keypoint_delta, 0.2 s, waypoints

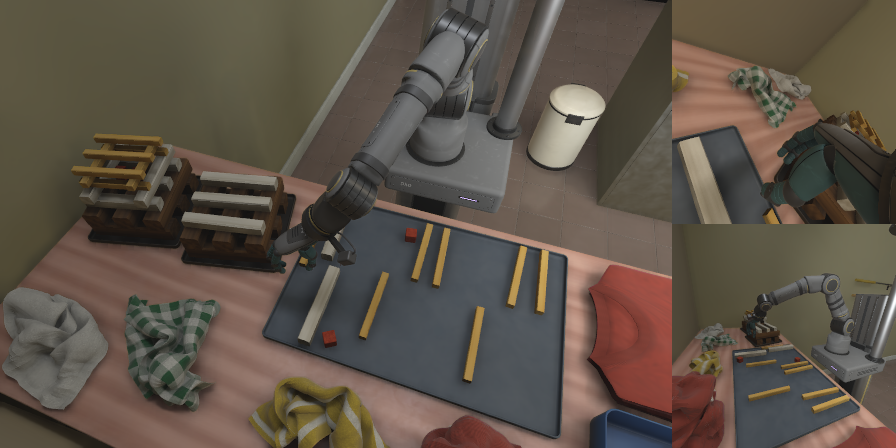R -98 674 410, 0 100 0, -100 0 -1, 37, tips 13 15 104, 17 64 105, 4 64 105. Base. Camera 790, -3 80 60, 100 3 0

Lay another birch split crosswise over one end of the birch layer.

R535535475497500481503500519t500499500i500499500m500500500 B501500500
